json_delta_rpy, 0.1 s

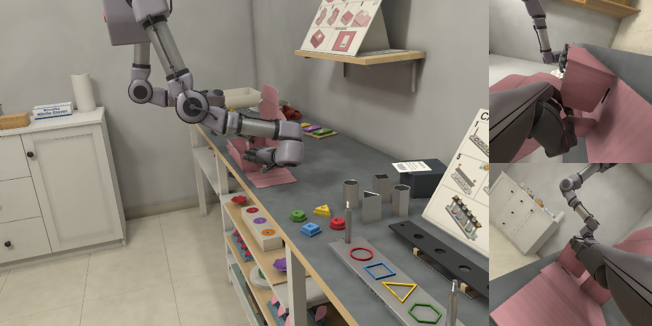R 344 -170 807, -4 49 -87, -26 84 49, 30, tips 56 104 74, 30 144 96, 5 153 102, -20 145 98, -44 122 85. L 385 103 843, 69 -19 -69, -3 96 -29, 0, tips 14 -37 108, 21 -49 110, 5 -45 63, -12 -43 56, -28 -40 51. Base. Camera 49 -1466 1318, 17 93 -33, 98 -21 -8

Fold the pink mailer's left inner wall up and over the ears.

{"right": {"position": {"x": 2.0, "y": 0.3, "z": -2.1}, "rotation": {"roll": -0.1, "pitch": 0.7, "yaw": 0.0}}}
